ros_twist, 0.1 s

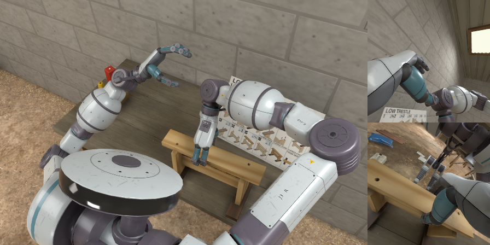R 535 15 215, 0 -1 -100, -100 -5 0, 65, tips 21 14 153, 30 99 154, 6 99 154. L 654 192 474, -1 -100 1, -71 0 -71, 90, tips 21 -3 153, 29 -113 155, 6 -113 155. Base. Camera -73 -300 1222, 53 36 -77, 51 -86 -4

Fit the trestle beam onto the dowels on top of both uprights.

right_twist: {linear: {x: 0.000, y: 0.000, z: 0.000}, angular: {x: 0.00, y: 0.00, z: 0.00}}
right_gripper: {position: 0.050}
right_thumb: {thumb_x: 0.000, thumb_y: 0.000, thumb_z: 0.000}
right_index: {index_x: 0.000, index_y: 0.000, index_z: 0.000}
right_middle: {middle_x: 0.000, middle_y: 0.000, middle_z: 0.000}
left_twist: {linear: {x: 0.000, y: 0.000, z: 0.000}, angular: {x: 0.00, y: 0.00, z: 0.00}}
left_gripper: {position: 0.090}
left_thumb: {thumb_x: 0.000, thumb_y: 0.000, thumb_z: 0.000}
left_index: {index_x: 0.000, index_y: 0.000, index_z: 0.000}
left_middle: {middle_x: 0.000, middle_y: 0.000, middle_z: 0.000}
cmd_vel: {linear: {x: 0.000, y: 0.000}, angular: {z: 0.00}}
